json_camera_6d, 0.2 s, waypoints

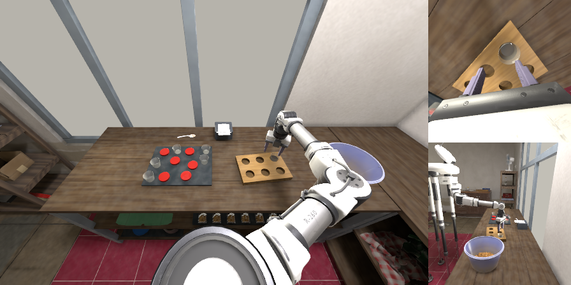R 325 50 797, 0 71 71, 91 30 -29, 65. Base. Head -1 45. Camera 1456, 0 -70 -71
{"arm": {"position": [0.325, 0.050, 0.797], "rotation": [0.417, -0.640, 0.645, 0.909, 0.296, -0.294], "gripper": 0.065}, "base": [0.000, 0.000, 0.000], "head": [-0.014, 0.789]}

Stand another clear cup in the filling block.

{"arm": {"position": [0.223, 0.042, 0.786], "rotation": [0.313, -0.672, 0.671, 0.950, 0.219, -0.223], "gripper": 0.065}, "base": [0.000, 0.000, 0.000], "head": [-0.014, 0.789]}
